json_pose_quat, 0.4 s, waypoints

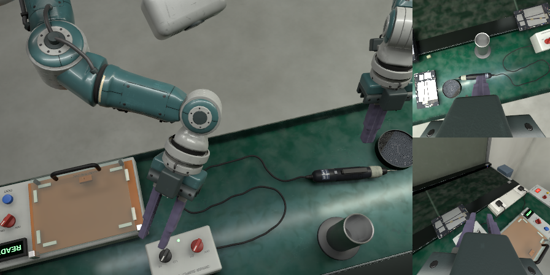R 515 -124 280, 58 -50 -65, -66 -75 0, 26. L 423 308 249, 37 -6 -93, -16 -99 0, 0. Camera 636 -65 937, -38 9 -92, 24 97 0
{"right": {"position": [0.515, -0.124, 0.280], "rotation": [0.147, 0.849, -0.320, 0.395], "gripper": 0.026}, "left": {"position": [0.423, 0.308, 0.249], "rotation": [0.016, 0.978, -0.080, 0.192], "gripper": 0.000}}

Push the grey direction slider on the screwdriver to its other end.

{"right": {"position": [0.515, -0.124, 0.265], "rotation": [0.147, 0.849, -0.319, 0.394]}, "left": {"position": [0.424, 0.308, 0.235], "gripper": 0.001}}
